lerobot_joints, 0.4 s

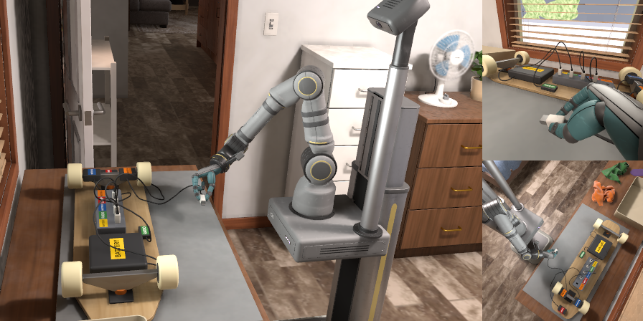R joints 14 6 -14 139 93 51 -89, 424 4 85, 13 66 -74, 99 -5 14, 3, tips 13 28 104, 13 50 105, 5 38 53. Torso joints 460. Base. Camera 768 1495 842, -27 -88 -38, -96 26 8
{"j1.pos": 14.0, "j2.pos": 6.3, "j3.pos": -13.9, "j4.pos": 139.3, "j5.pos": 93.0, "j6.pos": 51.4, "j7.pos": -88.7, "grip.pos": 4, "thumb_x.pos": 13.2, "thumb_y.pos": 28.2, "thumb_z.pos": 103.9, "index_x.pos": 13.1, "index_y.pos": 50.2, "index_z.pos": 105.0, "middle_x.pos": 5.2, "middle_y.pos": 37.6, "middle_z.pos": 52.7, "t1.pos": 460.3, "forward.pos": 0.0, "left.pos": 0.0, "turn_left.pos": 0.0}

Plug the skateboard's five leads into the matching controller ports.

{"j1.pos": 6.9, "j2.pos": 4.1, "j3.pos": -8.6, "j4.pos": 121.5, "j5.pos": 78.0, "j6.pos": 22.2, "j7.pos": -78.9, "grip.pos": 0, "thumb_x.pos": 14.9, "thumb_y.pos": 43.5, "thumb_z.pos": 98.8, "index_x.pos": 15.8, "index_y.pos": 34.3, "index_z.pos": 98.8, "middle_x.pos": 5.2, "middle_y.pos": 37.7, "middle_z.pos": 52.6, "t1.pos": 460.3, "forward.pos": 0.1, "left.pos": -0.2, "turn_left.pos": 0.0}
